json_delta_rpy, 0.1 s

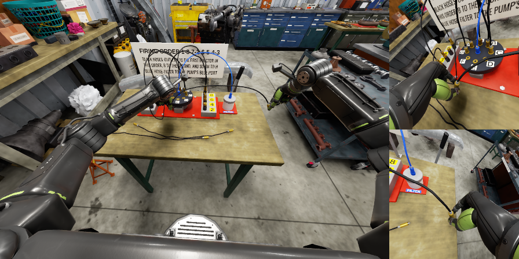R 606 -328 171, -8 24 -97, 90 -40 -18, 2, tips 14 35 124, 16 58 126, 7 45 63, -10 43 56, -22 42 51. L 627 166 130, 15 -16 -98, -74 -67 -1, 1, tips 14 -36 124, 15 -60 126, 7 -45 63, -10 -43 56, -22 -42 51. Base. Head 3 49. Camera 102 3 570, 65 4 -76, 6 -100 0

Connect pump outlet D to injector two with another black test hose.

{"right": {"position": {"x": 3.3, "y": 8.8, "z": 5.5}, "rotation": {"roll": 3.7, "pitch": -0.9, "yaw": -0.5}, "grip": 0.00}, "left": {"position": {"x": 3.7, "y": -3.5, "z": 6.9}, "rotation": {"roll": -2.2, "pitch": -1.1, "yaw": 2.7}, "grip": 0.00}}
